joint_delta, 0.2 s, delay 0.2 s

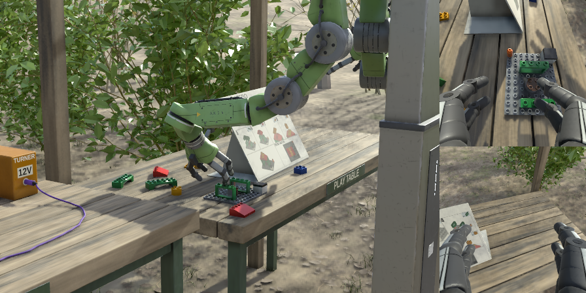R joints 77 -13 45 89 77 -104 74, 352 -619 339, 78 -26 -58, -31 -95 1, 126, tips 18 -74 147, 18 74 147, -18 74 147, -18 -74 147. L joints 10 -9 35 56 74 -110 23, 444 101 69, -2 -63 -78, -100 2 1, 76, tips 18 46 147, 18 -46 147, -18 -46 147, -18 44 145. Torso joints 779. Base. Camera -629 1782 585, 52 -83 -21, -85 -53 0

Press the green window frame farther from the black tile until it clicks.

R500500502500501498502500i500500500m500500500 L503476521521510485509499t500500500i500500500m500500500r500504503 T499 B500500500
